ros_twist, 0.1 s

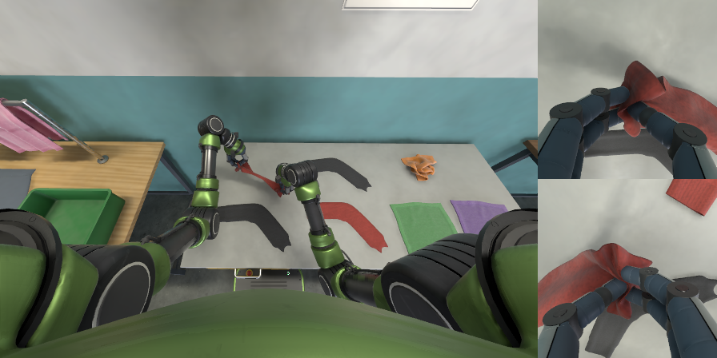R 457 -66 948, 1 0 -100, -84 -55 -1, 0, tips 0 -9 144, 12 3 146, -12 3 146. L 591 143 948, 0 0 -100, -9 -100 0, 0, tips 0 6 145, 12 -7 146, -12 -7 146. Base. Head 0 60. Camera 100 0 1651, 50 0 -87, 0 -100 0

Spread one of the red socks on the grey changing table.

right_twist: {linear: {x: 0.000, y: 0.000, z: 0.000}, angular: {x: 0.00, y: 0.00, z: 0.00}}
right_gripper: {position: 0.000}
right_thumb: {thumb_x: 0.000, thumb_y: 0.000, thumb_z: 0.000}
right_index: {index_x: 0.000, index_y: 0.000, index_z: 0.000}
right_middle: {middle_x: 0.000, middle_y: 0.000, middle_z: 0.000}
left_twist: {linear: {x: 0.000, y: 0.000, z: 0.000}, angular: {x: 0.00, y: 0.00, z: 0.00}}
left_gripper: {position: 0.000}
left_thumb: {thumb_x: 0.000, thumb_y: 0.000, thumb_z: 0.000}
left_index: {index_x: 0.000, index_y: 0.000, index_z: 0.000}
left_middle: {middle_x: 0.000, middle_y: 0.000, middle_z: 0.000}
cmd_vel: {linear: {x: 0.000, y: 0.000}, angular: {z: 0.00}}
head: {pan: 0.00, tilt: 0.00}
